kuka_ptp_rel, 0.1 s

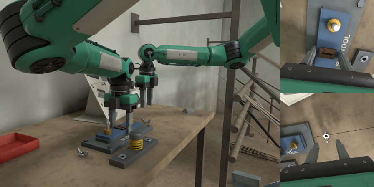R joints 55 28 -66 87 -121 92 -141, 619 -145 87, 0 0 -100, 21 -98 0, 46. L joints 61 19 -86 83 63 -82 -12, 578 35 33, 0 0 -100, -98 -21 0, 58. Torso joints 754. Base. Camera 41 507 274, 68 -72 -16, -73 -69 1

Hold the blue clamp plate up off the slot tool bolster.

L: PTP_REL {A1 0.66, A2 0.43, A3 0.54, A4 1.14, A5 0.55, A6 -1.06, A7 0.33}
L: GRIP(47.6)
